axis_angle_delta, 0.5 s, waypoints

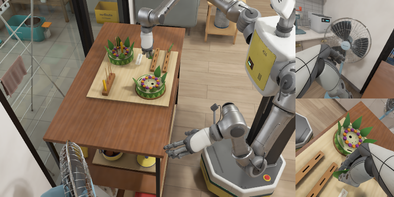R 597 -360 133, -9 -37 -93, 23 90 -38, 3, tips 17 41 135, 26 60 136, 7 61 135, -10 43 70. L 601 341 229, 50 -53 -68, -78 -62 -9, 104, tips 9 10 133, 25 -112 135, 7 -113 135, -11 -113 131. Camera 793 961 1155, -9 -68 -73, -99 16 -3

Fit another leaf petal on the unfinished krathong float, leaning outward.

right position: 2.7 3.5 0.5; rotation: 0.01 0.00 -1.00 34.3; gripper: 0.0; thumb: 0.0 0.2 -0.1; index: 0.0 -0.1 0.0; middle: 0.0 -0.2 0.0; ring: 0.0 0.0 0.0
left position: 0.0 0.0 0.0
